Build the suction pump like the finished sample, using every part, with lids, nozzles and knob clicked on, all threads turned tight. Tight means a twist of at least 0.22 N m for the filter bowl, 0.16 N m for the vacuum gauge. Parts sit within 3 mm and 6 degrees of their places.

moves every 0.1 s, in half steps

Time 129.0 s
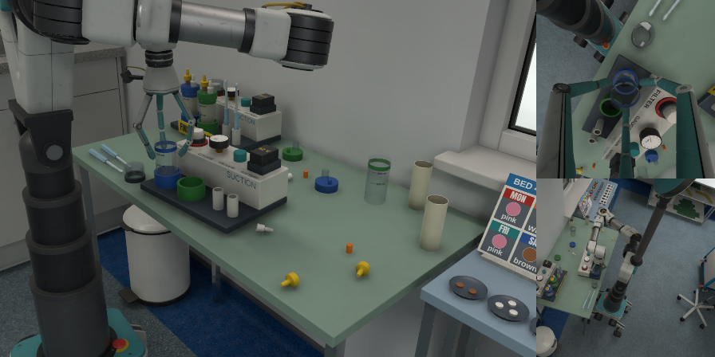C526 R447626530501600500566499575061t500462699i532518699m468519699e519549480

Rm498500500
R497498500
Ri501500500
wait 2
R497462500t500497500i502502500m498502500e505472494
R502426499e508450490
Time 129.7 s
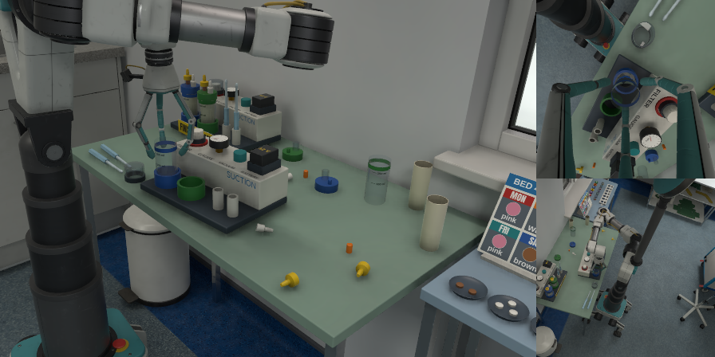C526 R447624530501600500566499575065t500460699i534519699m466519699e519548480

R529396499500512500500e513430459
R562392498500526500500
R608420498500542500500i501500500
R644454497500552500500
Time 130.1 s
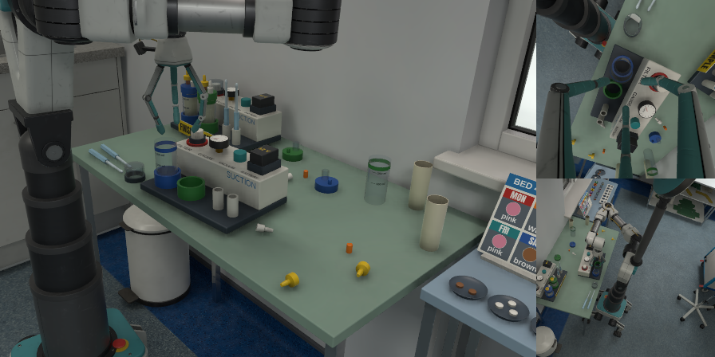C526 R457609530501600500576499565068t500459699i535520699m466520699e521538472

R669484494500560500500
R681498494500564500500
R684504494500568500500
R682506495502570499500
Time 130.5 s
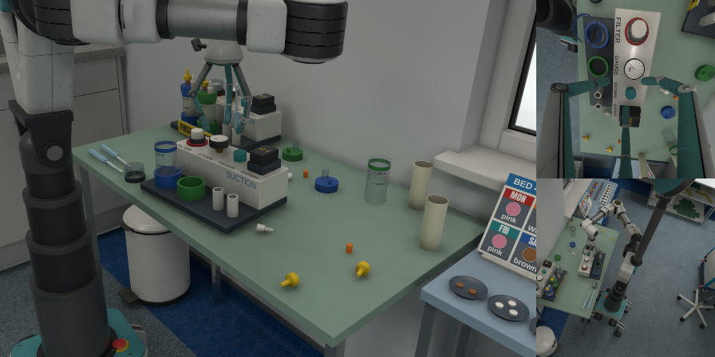C526 R485608529500600500593500536068t500459699i535520699m466520699e520538450

R682506495502572499500e484500424
R682506495500572497500e487496443
R684506494499574498500e491498462
R684506494499574498500e495498475
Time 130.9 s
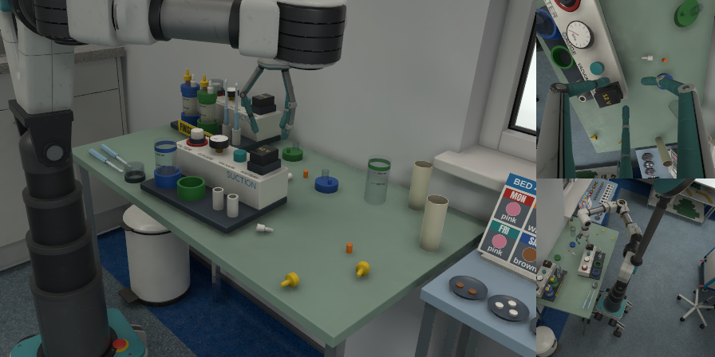C526 R513610528500600500600500498068t500459699i535520699m466520699e518537440

R682506495500574497500
R682506495500572497500
R682504495500568497500
R682504495500566497500
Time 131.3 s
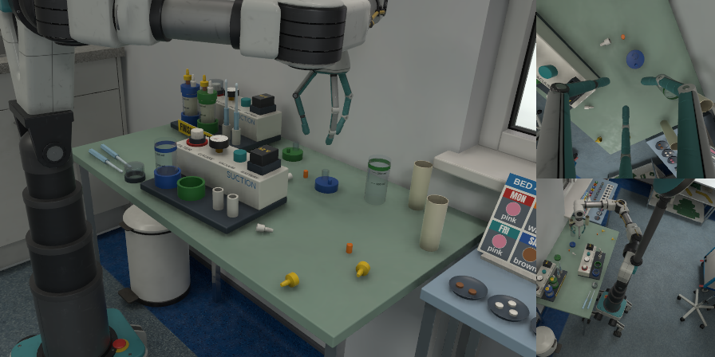C526 R542611527499600500592501460068t500459699i535520699m466520699e518538441

R679506495500562497500
R672512495500556497500
R634530497500542497500
R591548498500528497500
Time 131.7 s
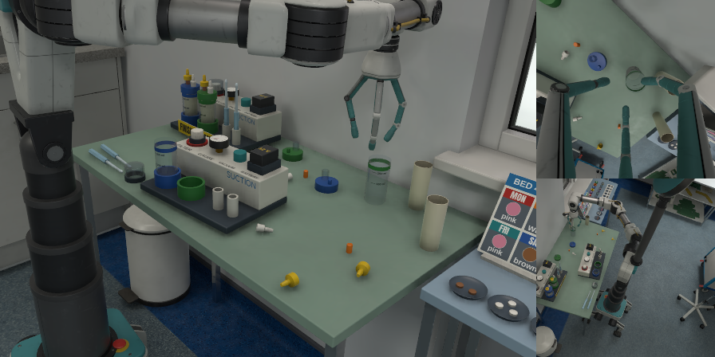C526 R568614526499600500577501436068t500459699i535520699m466520699e520539450

R546548500500516497500
R520532501
R506514501500504497500
hold
